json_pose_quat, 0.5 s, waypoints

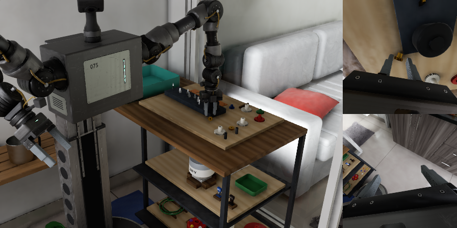R 408 -393 367, 62 34 -71, 60 -78 15, 110. L 158 613 63, 2 -1 -100, 55 84 0, 35. Base. Camera 1281 -852 943, -62 65 -44, 72 69 0
{"right": {"position": [0.408, -0.393, 0.367], "rotation": [0.057, -0.866, -0.323, -0.378], "gripper": 0.110}, "left": {"position": [0.158, 0.613, 0.063], "rotation": [0.010, 0.287, 0.958, -0.001], "gripper": 0.035}, "base": [0.000, 0.000, 0.000]}

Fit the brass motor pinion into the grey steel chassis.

{"left": {"position": [0.155, 0.614, 0.057], "rotation": [0.163, 0.339, 0.925, -0.049], "gripper": 0.039}}
